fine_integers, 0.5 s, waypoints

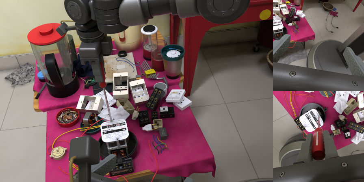R 459 -381 291, 0 0 -100, -21 -98 0, 20. L 369 45 428, -45 -74 -49, -87 50 5, 110. Camera 371 296 808, -1 -75 -66, -99 8 -9
45905,-38110,29140,-31216,3349,23,2021,36874,4525,42791,11000,-18349,5779,11000

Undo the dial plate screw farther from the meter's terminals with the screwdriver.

45913,-38111,28826,-31217,3346,19,0,36879,4543,42793,11001,-18351,5782,11000
